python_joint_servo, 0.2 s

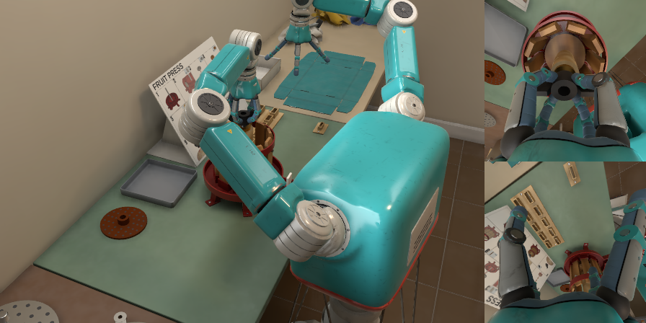R joints 132 84 -105 93 120 -99 -87, 439 -382 1069, 1 0 -100, -48 88 0, 126, tips 0 -73 123, 96 0 109, 0 73 123, -94 0 111. L joints 122 23 -74 73 -65 95 -13, 419 -55 1036, 3 -3 -100, -3 -100 2, 27, tips 0 21 122, 24 0 122, 0 -19 121, -18 0 121. Torso joints 315. Base. Camera -257 950 1760, 45 -67 -59, -83 -56 0
right.servo_j([2.303, 1.473, -1.839, 1.631, 2.101, -1.730, -1.514])
right.gripper.move(0.126)
right.move_thumb(0.000, -0.073, 0.123)
right.move_index(0.096, 0.000, 0.109)
right.move_middle(0.000, 0.073, 0.123)
right.move_ring(-0.094, 0.000, 0.111)
left.servo_j([2.131, 0.396, -1.293, 1.280, -1.132, 1.664, -0.222])
left.gripper.move(0.027)
left.move_thumb(0.000, 0.021, 0.122)
left.move_index(0.024, 0.000, 0.122)
left.move_middle(0.000, -0.019, 0.121)
left.move_ring(-0.018, 0.000, 0.121)
torso.move(0.315)
base.move(0.000, 0.000, 0.000)

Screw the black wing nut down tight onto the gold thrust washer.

right.servo_j([2.301, 1.473, -1.840, 1.633, 2.101, -1.727, -1.514])
right.move_middle(0.000, 0.073, 0.124)
right.move_ring(-0.097, 0.000, 0.108)
left.servo_j([2.101, 0.391, -1.250, 1.270, -1.159, 1.688, -0.684])
left.gripper.move(0.012)
left.move_thumb(0.001, -0.012, 0.097)
left.move_index(-0.021, 0.003, 0.081)
left.move_middle(0.005, 0.018, 0.092)
left.move_ring(0.019, 0.004, 0.093)
torso.move(0.316)
